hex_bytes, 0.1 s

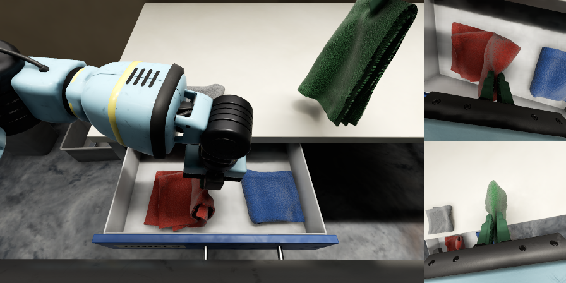R 277 142 366, -1 93 37, 100 0 1, 8. L -12 430 177, -17 99 1, 99 17 -2, 8. Base. Head 0 56. Camera 1205, 0 83 56, 100 0 0

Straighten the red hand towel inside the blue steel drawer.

800800800800800800F6A8057687B17F87F5803F61800800800800800
